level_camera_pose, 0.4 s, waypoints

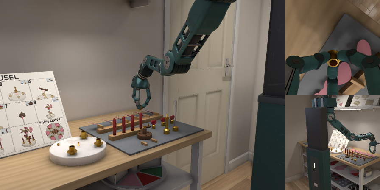R -12 298 1291, -2 100 3, 68 4 -73, 16, tips 0 -14 152, 16 9 153, -15 8 153. Base. Camera 1162, 0 18 98, 100 0 0
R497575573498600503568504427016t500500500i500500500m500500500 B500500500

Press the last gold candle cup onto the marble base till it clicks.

R472567542496600509589508456001t500511495i486492492m516491491
